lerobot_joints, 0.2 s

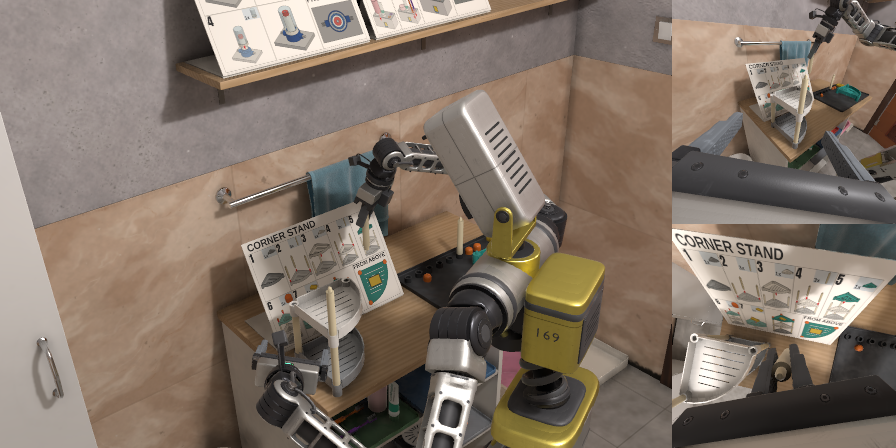R joints 95 44 -73 103 -100 97 54, 499 -184 312, 37 2 -93, 5 -100 0, 17. L joints -19 50 44 116 -56 76 -64, 356 320 293, 48 -84 -24, -88 -45 -17, 110. Torso joints 410. Base. Camera -363 1192 1171, 50 -73 -47, -84 -54 -6
{"right_j1.pos": 94.8, "right_j2.pos": 44.0, "right_j3.pos": -72.6, "right_j4.pos": 103.3, "right_j5.pos": -99.9, "right_j6.pos": 97.4, "right_j7.pos": 53.9, "right_grip.pos": 15, "left_j1.pos": -19.3, "left_j2.pos": 50.1, "left_j3.pos": 43.7, "left_j4.pos": 116.0, "left_j5.pos": -55.5, "left_j6.pos": 76.1, "left_j7.pos": -63.8, "left_grip.pos": 100, "t1.pos": 410.0, "forward.pos": 0.0, "left.pos": 0.0, "turn_left.pos": 0.0}

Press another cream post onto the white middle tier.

{"right_j1.pos": 95.9, "right_j2.pos": 35.7, "right_j3.pos": -72.9, "right_j4.pos": 98.9, "right_j5.pos": -100.4, "right_j6.pos": 97.0, "right_j7.pos": 53.7, "right_grip.pos": 0, "left_j1.pos": -19.2, "left_j2.pos": 50.1, "left_j3.pos": 43.8, "left_j4.pos": 116.1, "left_j5.pos": -55.4, "left_j6.pos": 76.1, "left_j7.pos": -63.7, "left_grip.pos": 100, "t1.pos": 409.8, "forward.pos": 0.0, "left.pos": 0.0, "turn_left.pos": 0.0}
